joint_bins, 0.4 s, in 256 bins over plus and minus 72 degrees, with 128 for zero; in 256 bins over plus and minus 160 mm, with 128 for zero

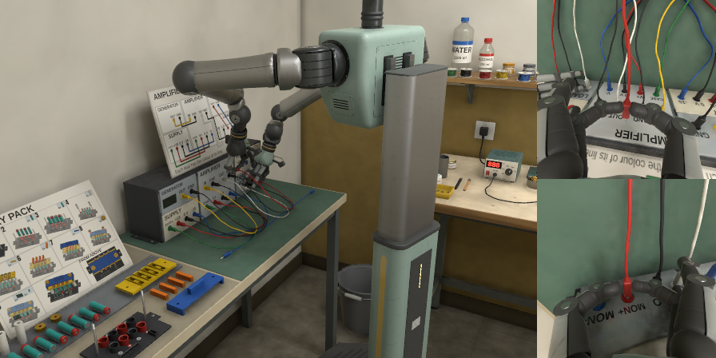R joints 72 9 -115 51 -38 9 29, 640 -24 38, 14 31 -94, -35 90 25, 12, tips 0 -16 128, 23 78 145, 0 14 131, -23 77 145. L joints 86 45 -109 114 -60 -23 78, 508 186 180, 26 -7 -96, -23 96 -13, 5, tips 0 12 128, 23 -77 145, 0 -11 131, -23 -78 145. Torso joints 930. Base. Camera -892 1245 815, 70 -61 -36, -66 -75 -3

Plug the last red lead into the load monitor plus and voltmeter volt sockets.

129 134 128 143 129 118 138 20 128 130 129 128 148 115 128 127 128 128 148 115 128 128 128 128 128 128 128 0 128 128 128 128 128 128 128 128 128 128 128 128 128 128 128 128
